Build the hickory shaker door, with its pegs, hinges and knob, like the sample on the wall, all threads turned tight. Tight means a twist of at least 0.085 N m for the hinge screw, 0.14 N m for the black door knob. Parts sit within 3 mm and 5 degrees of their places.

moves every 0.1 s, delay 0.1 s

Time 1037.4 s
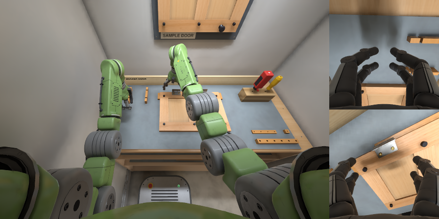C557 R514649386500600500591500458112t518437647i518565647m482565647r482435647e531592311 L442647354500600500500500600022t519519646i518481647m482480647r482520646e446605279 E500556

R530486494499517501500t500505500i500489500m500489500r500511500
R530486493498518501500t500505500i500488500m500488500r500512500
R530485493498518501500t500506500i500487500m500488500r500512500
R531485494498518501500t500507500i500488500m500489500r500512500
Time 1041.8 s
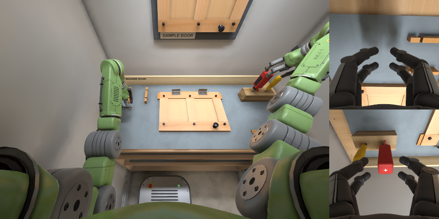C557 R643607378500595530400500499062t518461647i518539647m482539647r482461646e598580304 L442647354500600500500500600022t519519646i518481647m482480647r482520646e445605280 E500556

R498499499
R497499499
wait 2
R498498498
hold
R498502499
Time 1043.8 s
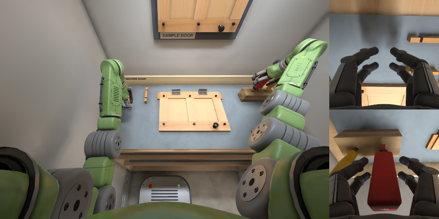C557 R642630385499595531400500499062t518461647i518539647m482539647r482461646e596586306 L442647354500600500500500600022t519519646i518481647m482480647r482520646e445605279 E500556

Rt500505500i500495500m500495500r500505500
Rt500505500i500495500m500495500r500505500
Rt500506500i500495500m500495500r500505500
Rt500506500i500495500m500495500r500505500
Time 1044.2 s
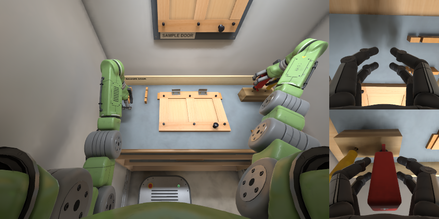C557 R642630385500595531400500499052t518466647i518534647m482534647r482465646e596586306 L442647354500600500500500600022t519519646i518481647m482480647r482520646e445605279 E500556

Rt500506500i500495500m500495500r500505500
Rt500506500i500495500m500495500r500505500
Rt500501500i500495500m500495500r500505500
Ri500499500m500499500r500505500
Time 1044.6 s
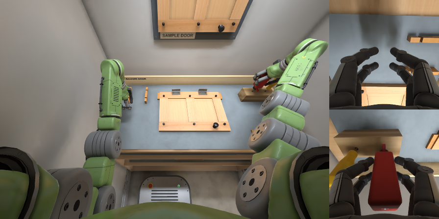C557 R642630385500595531400500499039t518473647i518529647m482528647r482472647e596586306 L442647354500600500500500600022t519519646i518481647m482480647r482520646e445605279 E500556

Rt500512496i500485496m500485496r500514496
Rt500526490i500468487m500468487r500532487
Rt500536483i500454475m500454475r500545475
Ri500454474m500454474r500545475
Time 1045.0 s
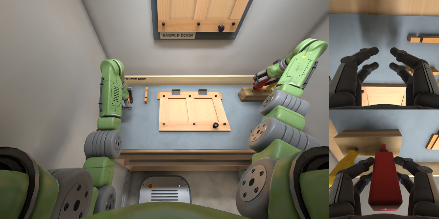C557 R642630385500595531400500499036t518475646i518527647m482527647r482474646e596586306 L442647354500600500500500600022t519519646i518481647m482480647r482520646e445605279 E500556

Rr500544476
Rt500533484
hold
hold
hold
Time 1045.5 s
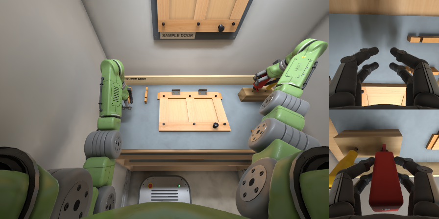C557 R642630385500595531400500499035t519476646i518527646m482526646r482475646e596586306 L442647354500600500500500600022t519519646i518481647m482480647r482520646e445605279 E500556

R498497498
R498496498
hold
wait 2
R498485498
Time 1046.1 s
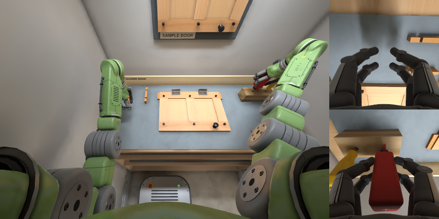C557 R642630385500595531400500499035t519476646i518527646m482526646r482475646e596586305 L442647354500600500500500600022t519519646i518481647m482480647r482520646e445605279 E500556

R498473498
R498464498
R496461497
R487465498
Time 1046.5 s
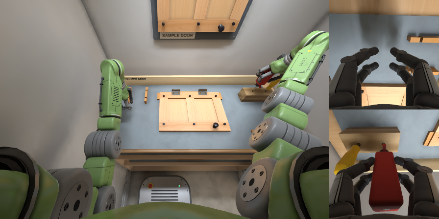C557 R642621385500595531400500499035t519476646i518527646m482526646r482475646e596581306 L441647354500600500500500600022t519519646i518481647m482480647r482520646e445605279 E500556

R475476499
R461489500
R451497501
R446502501
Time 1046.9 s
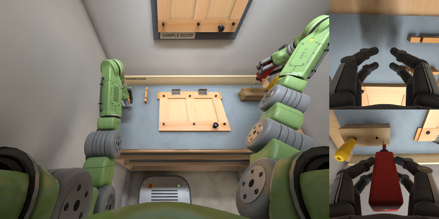C557 R632610386500595531400500499035t519476646i518527646m482526646r482475646e592583308 L441647354500600500500500600022t519519646i518481647m482480647r482520646e445605279 E500556

R445502501
R446502500
R446502500
R447502501
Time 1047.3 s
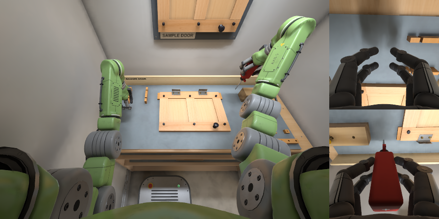C557 R610612387500595531400501499035t519476646i518527646m482526646r482475646e581594308 L442647354500600500500500600022t519519646i518481647m482480647r482520646e445605279 E500556

R447502501
R446502501
R446501501
R447501501
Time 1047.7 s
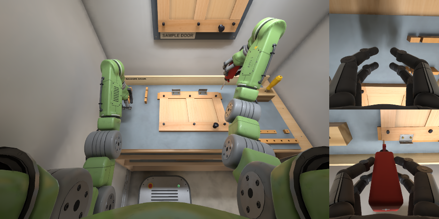C557 R587613388500595531400500499035t519476646i518527646m482526646r482475646e568599309 L442647354500600500500500600022t519519646i518481647m482480647r482520646e445605279 E500556

R447501500
R448500500
R448501501
R448501501
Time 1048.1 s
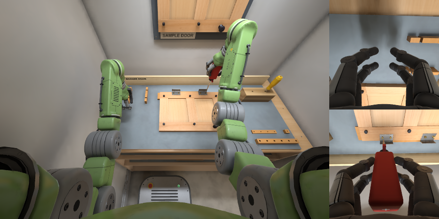C557 R567614388500595531400500499035t519476646i518527646m482526646r482475646e556602309 L442647354500600500500500600022t519519646i518481647m482480647r482520646e446605279 E500556

R448501500
R448501500
R448501501
R449500501501500501500
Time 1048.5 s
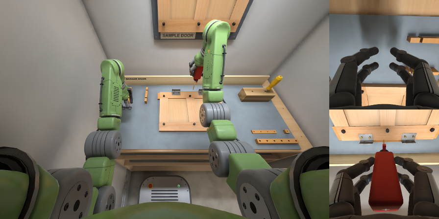C557 R542616389500595531400500499035t519476646i518527646m482526646r482475646e544604309 L442647354500600500500500600022t519519646i518481647m482480647r482520646e446605279 E500556

R450500501
R453501500
R459501499
R474504499
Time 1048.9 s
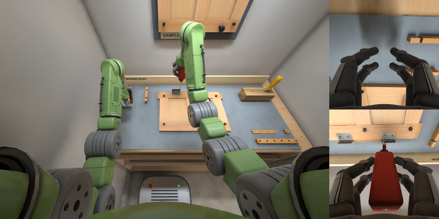C557 R522617391500595531400500499035t519476646i518527646m482526646r482475646e533603310 L442647354500600500500500600022t519519646i518481647m482480647r482520646e446605279 E500556

R489507499
R498505498
R501501498
hold
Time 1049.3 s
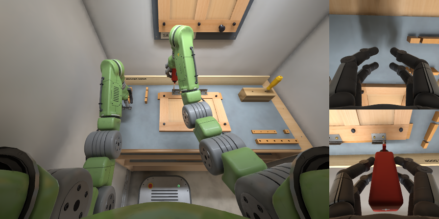C557 R512620391499595531400500499035t519476646i518527646m482526646r482475646e529604310 L442647354500600500500500600022t519519646i518481647m482480647r482520646e446605279 E500556

hold
hold
hold
R502498498
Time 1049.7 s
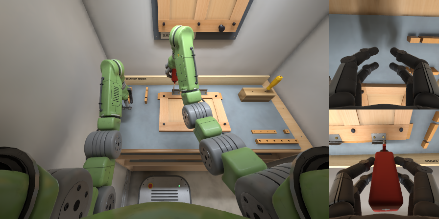C557 R512620391499595532400500499035t519476646i518527646m482526646r482475646e529605310 L442647354500600500500500600022t519519646i518481647m482480647r482520646e446605279 E500556

R503499498
hold
hold
hold
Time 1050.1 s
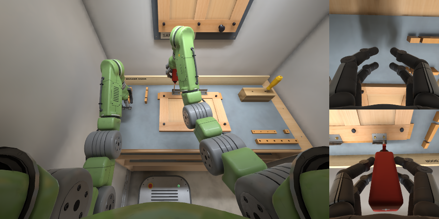C557 R513620391499595532400500499035t519476646i518527646m482526646r482475646e529605309 L442647354500600500500500600022t519519646i518481647m482480647r482520646e446605279 E500556

R501503499499498500500
R501507499498497500500
R501507499498498500500
R501505499499499500500
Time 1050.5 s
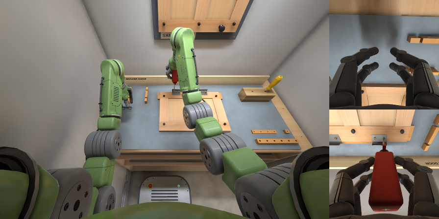C557 R513623391498595530400500496035t519476646i518527646m482526646r482475646e530605310 L442647354500600500500500600022t519519646i518481647m482480647r482520646e446605279 E500556

R500504499i501453474m501455475r501543476
R500503498
R501504498
R501506498
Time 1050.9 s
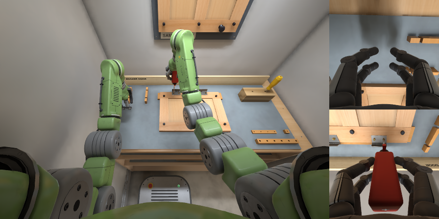C557 R513624391498596529400499495035t519476646i518527646m482526646r482475646e530606310 L442647354500600500500500600022t519519646i518481647m482480647r482520646e446605279 E500556

R501508498
R501510499
R501511499
hold
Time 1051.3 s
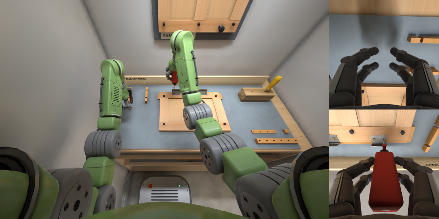C557 R513625392498595530400499495035t519476646i518527646m482526646r482475646e530607310 L442647355500600500500500600022t519519646i518481647m482480647r482520646e446605280 E500556

hold
hold
R501511499
hold
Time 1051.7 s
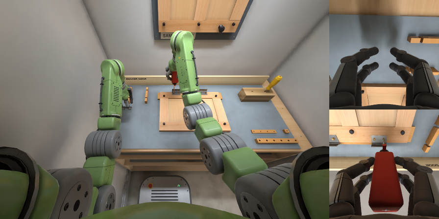C557 R513625392498595530400499495035t519476646i518527646m482526646r482475645e530607310 L442647355500600500500500600022t519519646i518481647m482480647r482520646e446605281 E500556

R502511498t499532485i501454475m501455475r501543477
hold
R501511498
hold
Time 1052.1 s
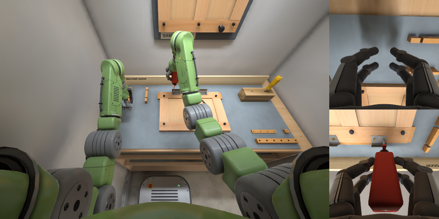C557 R513625392498595530400499495035t518476646i518527646m482526646r482475646e530607310 L442647355500600500500500600022t519519646i518481647m482480647r482520646e446605281 E500556

hold
R501511499i501454474m501454475r501543477
hold
hold
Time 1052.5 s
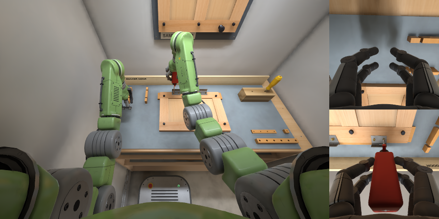C557 R513626392498595530400499495035t518476646i518527646m482526646r482475646e530607310 L442647355500600500500500600022t519519646i518481647m482480647r482520646e446605281 E500556

R501510498
R501510498
R501510498
R501510498
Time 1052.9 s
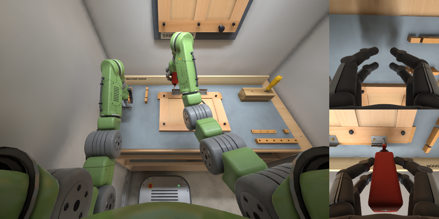C557 R513626392498595530400499495035t518476646i518527646m482526646r482475646e530607310 L442647355500600500500500600022t519519646i518481647m482480647r482520646e446605280 E500556

R501510498
hold
hold
hold
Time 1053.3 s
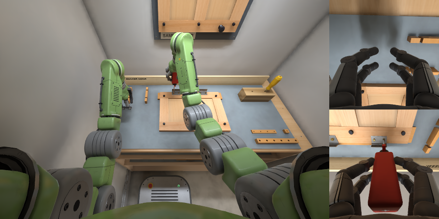C557 R513626392498595530400499495035t517475646i518526645m482526646r482475646e530607310 L442647355500600500500500600022t519519646i518481647m482480647r482520646e446605280 E500556

Rt501533485i501455475m501455475r501543477
hold
Ri501456476r501543477
hold
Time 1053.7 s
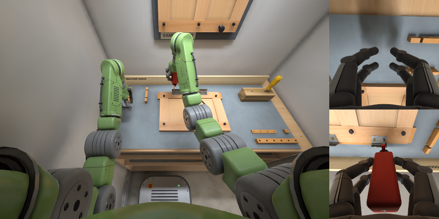C557 R513627392498595530400500494035t518474646i518525645m482526646r482475646e530608310 L442647355500600500500500600022t519519646i518481647m482480647r482520646e446605280 E500556

R501508498
R501504498
R501501498
R501500498499499500500
R501500498500497500500
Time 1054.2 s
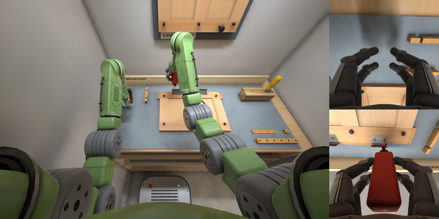C557 R513626392498595530400500494035t518474646i518525645m482526646r482475646e530607310 L442647355500600500500500600022t519519646i518481647m482480647r482520646e446605280 E500556

R501500498500496501500
R501499498500495501500
R501493498500497500500
R501485499
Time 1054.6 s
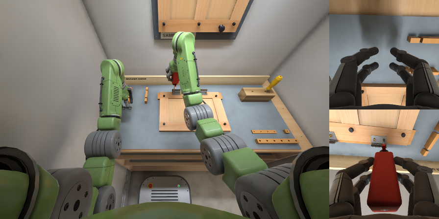C557 R513626391495596529401499487035t518475646i518526645m482525645r482475646e531607309 L442647354500600500500500600022t519519646i518481647m482480647r482520646e446605280 E500556

R505481499500502500500
R512483498500504500500
R519487498500506500500
R523489498500506500500
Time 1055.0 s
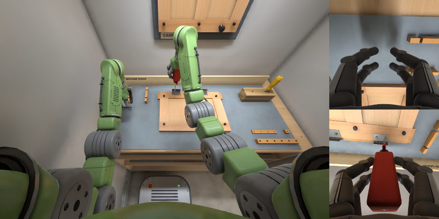C557 R516621391496596529401500489035t518475646i518526645m482525645r482475646e532604310 L442647354500600500500500600022t519519646i518481647m482480647r482520646e446605279 E500556

R517497498500504500500m501456476r501544476
R507505498500502500500
R502504499500501500500
hold
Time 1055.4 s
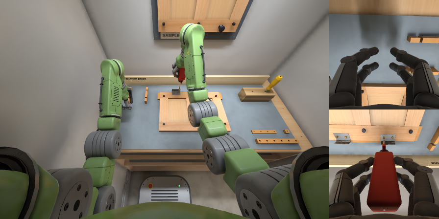C557 R522620391498596529400500495035t518475646i518526645m482525646r482475646e534604310 L442647354500600500500500600022t519519646i518481647m482480647r482520646e446605279 E500556

R500498498
hold
R500499498
R499503498501501499500
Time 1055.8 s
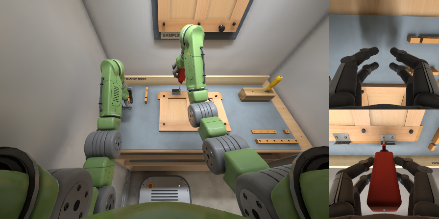C557 R522620391498596529400499495035t518475646i518526645m482525646r482475646e535604310 L442647354500600500500500600022t519519646i518481647m482480647r482520646e446605279 E500556

R498507498
R499508498501501499500
R500506498
R500504498
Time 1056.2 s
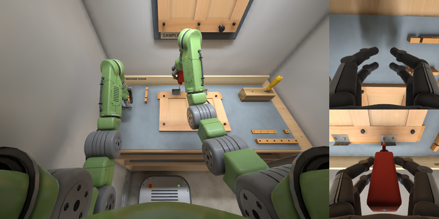C557 R522624391500595530400501497035t518475646i518526645m482525646r482475646e534607309 L442647354500600500500500600022t519519646i518481647m482480647r482520646e446605279 E500556

R500504498
R500506498
R501509498
R501510499499500500500
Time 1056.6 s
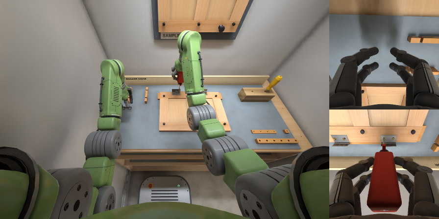C557 R521625392500595531400501497035t518475646i518526645m482525645r482475646e534608310 L442647354500600500500500600022t519519646i518481647m482480647r482520646e446605280 E500556

R501511499
hold
R501511499
R501512499
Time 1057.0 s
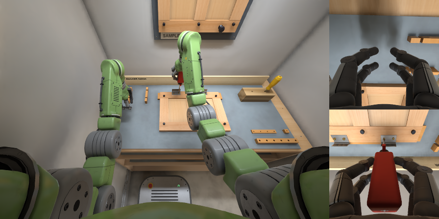C557 R522625392500595531400501497035t518475646i518526645m482525645r482475646e534608310 L442647355500600500500500600022t519519646i518481647m482480647r482520646e446605281 E500556

hold
Rt500534484i500455477
R501512498
hold
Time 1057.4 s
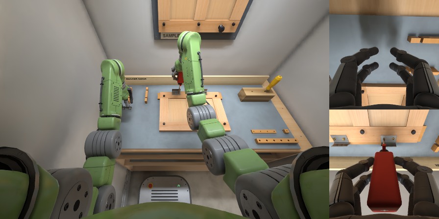C557 R522625392500595531400501497035t518475646i518526645m482526645r482475646e534608310 L442647355500600500500500600022t519519646i518481647m482480647r482520646e446605281 E500556

hold
R501511498
hold
R501512499
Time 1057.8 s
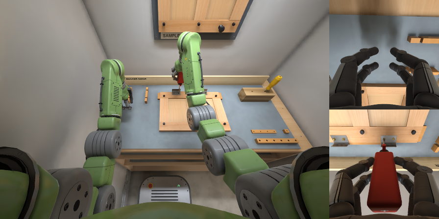C557 R522626392500595531400501497035t518475646i518526645m482526645r482475646e534608310 L442647355500600500500500600022t519519646i518481647m482480647r482520646e446605281 E500556

hold
hold
R501512498
hold
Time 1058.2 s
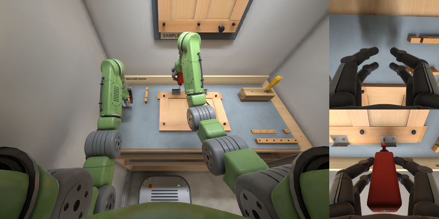C557 R522626392500595531400501497035t518475646i518526645m482526645r482475646e534608310 L442647355500600500500500600022t519519646i518481647m482480647r482520646e446605281 E500556

hold
hold
hold
hold
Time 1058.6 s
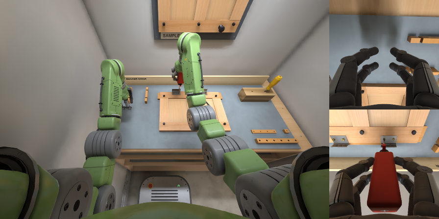C557 R522626392500595531400501497035t518475646i518526645m482526645r482475646e534609310 L442647355500600500500500600022t519519646i518481647m482480647r482520646e446605281 E500556

hold
hold
hold
hold
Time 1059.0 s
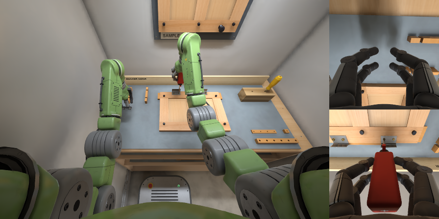C557 R522627392500595531400501497035t518475646i518526645m482526645r482475646e534609309 L442647355500600500500500600022t519519646i518481647m482480647r482520646e446605280 E500556

hold
hold
hold
hold
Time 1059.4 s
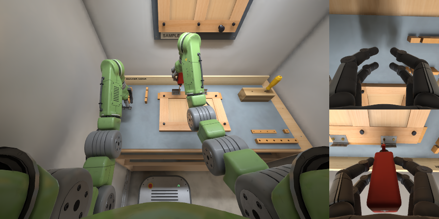C557 R522627392500595531400501495035t518475646i518525645m482526645r482475646e534609309 L442647355500600500500500600022t519519646i518481647m482480647r482520646e446605280 E500556

hold
R501505498
R501501498
R501501499499499500500
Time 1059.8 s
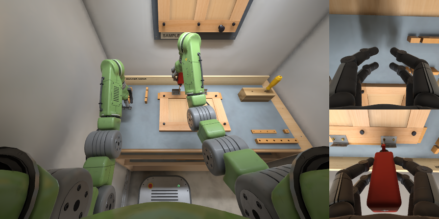C557 R522626392500595530400501495035t518475646i518525645m482526645r482475646e534609309 L442647355500600500500500600022t519519646i518481647m482480647r482520646e446605280 E500556

R501501498500497500500
R501500498500496500500
R501499498500495500500
R501492498
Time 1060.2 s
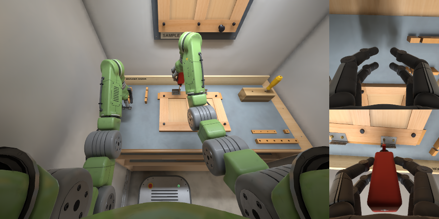C557 R521626391498595530401501489035t518475646i518526646m482526646r482475646e534608309 L442647354500600500500500600022t519519646i518481647m482480647r482520646e446605280 E500556

R503484498
R511483499
R523487498500502500500
R538491498500503500500
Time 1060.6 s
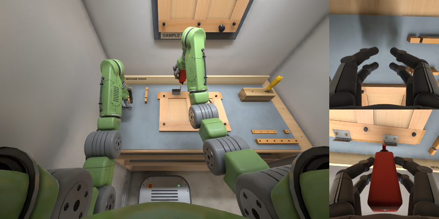C557 R525622391498595530401501488035t518475646i518526646m482526646r482475646e536606309 L442647354500600500500500600022t519519646i518481647m482480647r482520646e446605279 E500556

R549493498500503500500
R553494498500504500500
R553494498500504500500
R547494498500503500500
